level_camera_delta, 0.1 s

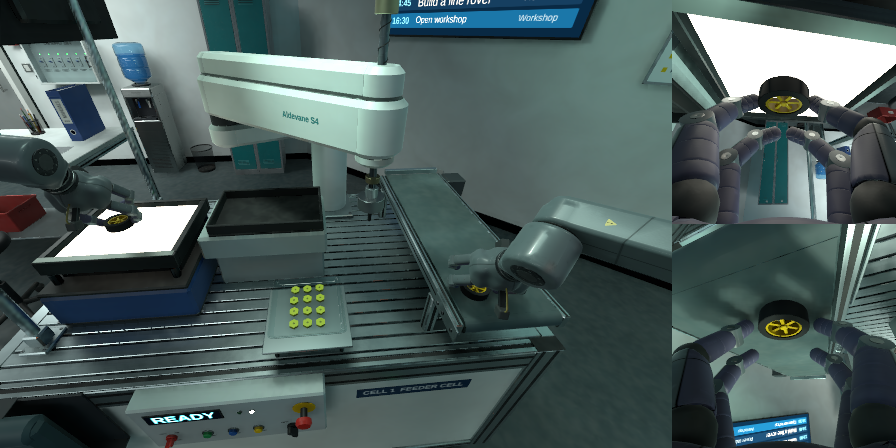R 339 492 477, 12 79 60, -98 0 20, 75, tips 22 -47 176, 22 47 176, -22 46 176, -22 -46 176. L -573 398 619, -12 79 60, -98 0 -20, 58, tips 22 38 176, 22 -39 176, -22 -12 170, -22 13 170. Camera 526, 0 57 82, 100 0 0

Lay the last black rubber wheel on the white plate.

R500500500500500500499t500500500i500500500m500500500r500500500 L453505520500496500485t500481495i500528493m500501499r500499499
